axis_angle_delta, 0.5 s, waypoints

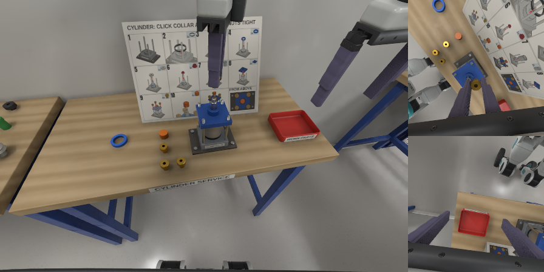R 455 -313 196, 0 0 -100, -21 98 0, 128. L 509 -24 205, 0 0 -100, 97 -25 0, 24. Base. Head 0 50. Camera 147 0 424, 64 1 -77, 1 -100 0

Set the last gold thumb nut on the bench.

right position: 0.0 0.0 0.0
left position: -4.7 7.6 -5.0; rotation: 0.00 0.00 -1.00 66.7; gripper: 0.0
base: 0.0 0.0 0.0
